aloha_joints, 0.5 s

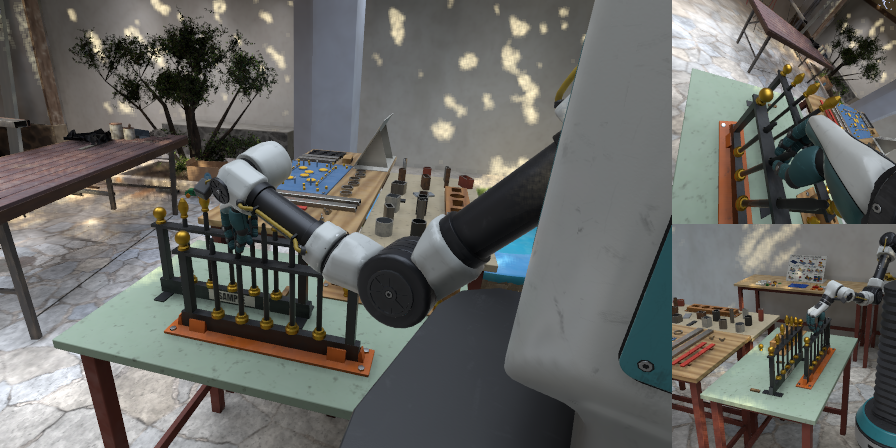R joints 34 -4 76 -18 -72 17, 624 -239 237, 5 -6 -100, 95 -30 6, 4, tips 17 36 124, 22 57 126, 4 52 126, -12 49 121, -27 50 109. Torso joints 444. Base. Camera 57 250 585, 51 -77 -38, -82 -57 4
[0.591, -0.073, 1.325, -0.317, -1.251, 0.304, 0.04, 0.017, 0.036, 0.124, 0.022, 0.057, 0.126, 0.004, 0.052, 0.126, -0.012, 0.049, 0.121, -0.027, 0.050, 0.109, 0.444, 0.000, 0.000, 0.000]

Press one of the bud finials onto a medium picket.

[0.624, -0.075, 1.366, -0.314, -1.324, 0.281, 0.35, 0.015, 0.023, 0.125, 0.021, 0.071, 0.126, 0.004, 0.071, 0.125, -0.012, 0.071, 0.122, -0.028, 0.068, 0.110, 0.444, 0.000, 0.000, 0.000]
